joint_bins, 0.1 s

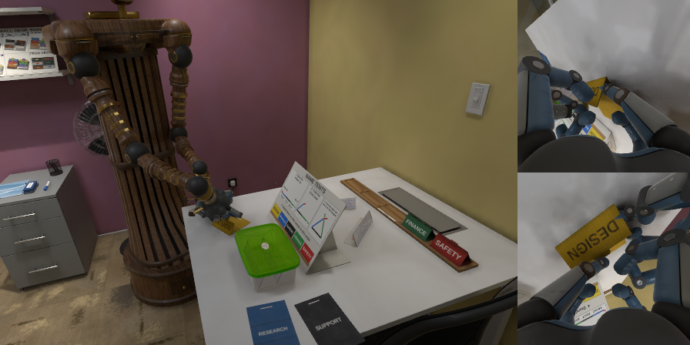R joints -18 27 12 63 30 -96 -99, 666 39 62, -19 55 -81, -26 77 58, 13, tips 0 2 178, 34 0 132, 0 34 132, -34 0 132. L joints 22 -15 -37 98 -6 -38 25, 604 12 17, 70 -22 -68, -71 -30 -64, 16, tips 0 1 179, 34 0 132, 0 -34 132, -34 0 132. Torso joints 453. Base. Camera 1653 -617 814, -68 60 -42, 67 74 -5

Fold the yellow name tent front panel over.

126 127 126 131 122 129 134 19 128 128 128 128 128 128 128 128 128 128 128 128 128 128 128 128 128 128 128 36 128 128 128 128 128 128 128 128 128 128 128 128 128 128 128 128
